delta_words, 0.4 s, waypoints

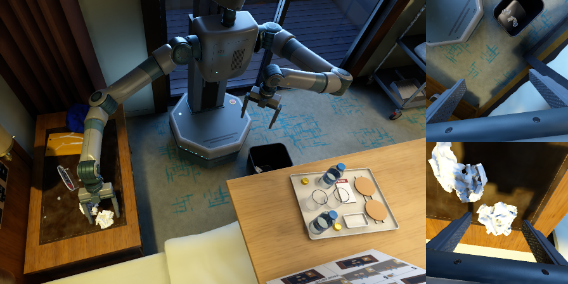R -373 1240 401, 12 90 -43, 96 0 27, 102. L 293 994 800, -3 100 -8, 92 0 -39, 128. Base. Camera 1769, 7 83 55, 100 -9 0

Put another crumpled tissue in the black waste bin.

R down 7 near 2 tipaway 0 close 40 L right 0 B500500500
